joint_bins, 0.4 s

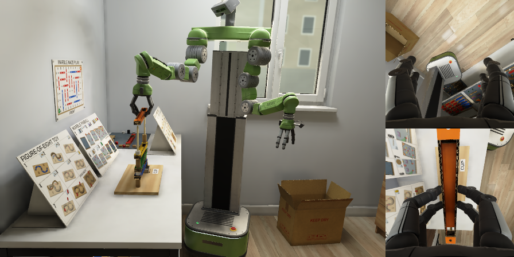R joints 10 43 41 22 48 -138 -67, 647 -321 1107, -6 -7 -100, -31 95 -5, 24, tips 18 -19 146, 18 20 146, -18 20 146, -18 -20 146. L joints 51 -25 23 113 122 145 -132, 246 397 920, 0 0 -100, 91 -41 0, 126, tips 18 74 147, 18 -74 147, -18 -74 147, -18 74 147. Torso joints 830. Base. Camera 1919 273 1350, -94 -25 -22, -26 96 4

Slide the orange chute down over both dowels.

127 127 124 131 123 132 126 18 128 128 128 128 128 128 128 128 128 128 128 128 128 128 128 128 128 128 128 255 128 128 128 128 128 128 128 128 128 128 128 128 128 128 128 128
